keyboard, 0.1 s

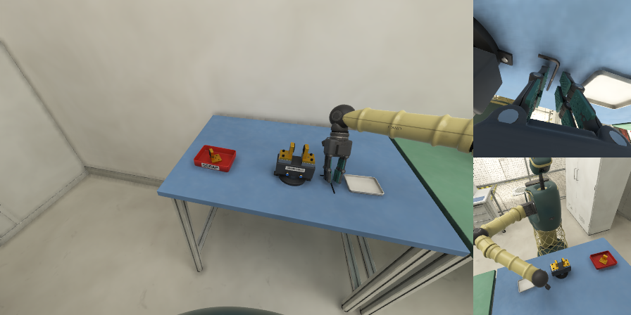R 373 522 527, -7 88 -48, 99 0 -13, 24. Base. Camera 550, 0 63 78, 100 0 0

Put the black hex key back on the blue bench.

> r7 s1 z35
